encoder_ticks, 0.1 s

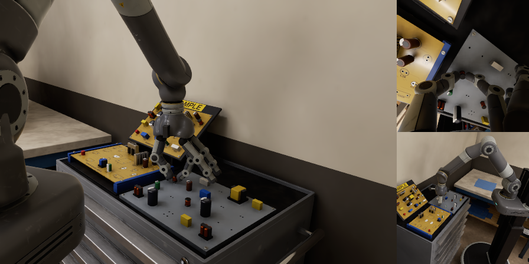R joints -13 41 -22 103 4 46 61, 607 -59 31, 0 -7 -100, 1 -100 7, 9, tips 0 -18 176, 30 115 164, 0 15 178, -30 115 165. Torso joints 899. Base. Camera -177 -329 378, 93 25 -26, 27 -96 5
1903,2510,1800,3220,2097,2568,2738,9,0,-18,176,30,115,164,0,15,178,-30,115,165,899,0,0,2048

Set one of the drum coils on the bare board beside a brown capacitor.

1886,2489,1790,3219,2081,2594,2745,0,0,-10,172,30,108,169,0,2,172,-30,107,170,899,0,0,2048
